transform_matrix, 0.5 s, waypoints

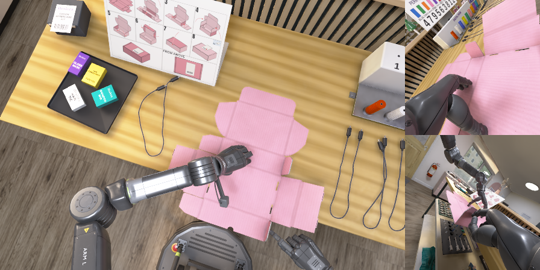R 321 -170 884, 26 45 -86, 42 74 52, 0, tips 33 78 94, 28 109 122, 5 40 64, -10 38 59, -22 37 54. L 504 54 875, 3 -1 -100, -68 73 -3, 96, tips 15 11 122, 21 -106 124, 4 -107 125, -13 -107 122, -28 -104 102. Base. Camera 369 111 1823, 21 8 -97, 31 -95 -1
right matrix: -0.868 0.423 0.261 0.321 0.497 0.743 0.448 -0.170 -0.004 0.518 -0.855 0.884; gripper: 0.000; thumb: 0.033 0.078 0.094; index: 0.028 0.109 0.122; middle: 0.005 0.040 0.064; ring: -0.010 0.038 0.059; little: -0.022 0.037 0.054
left matrix: -0.729 -0.684 0.026 0.504 -0.684 0.729 -0.014 0.054 -0.009 -0.028 -1.000 0.875; gripper: 0.096; thumb: 0.015 0.011 0.122; index: 0.021 -0.106 0.124; middle: 0.004 -0.107 0.125; ring: -0.013 -0.107 0.122; little: -0.028 -0.104 0.102
base: 0.000 0.000 0.000

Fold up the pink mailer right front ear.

right matrix: -0.879 0.465 0.102 0.319 0.476 0.860 0.185 -0.127 -0.002 0.212 -0.977 0.870; thumb: 0.033 0.079 0.095; index: 0.030 0.111 0.121; ring: -0.010 0.038 0.058; little: -0.022 0.037 0.055
left matrix: -0.725 -0.689 0.011 0.501 -0.689 0.725 -0.009 0.056 -0.002 -0.014 -1.000 0.867; gripper: 0.087; thumb: 0.019 0.009 0.123; middle: 0.004 -0.104 0.126
base: 0.000 0.001 0.000
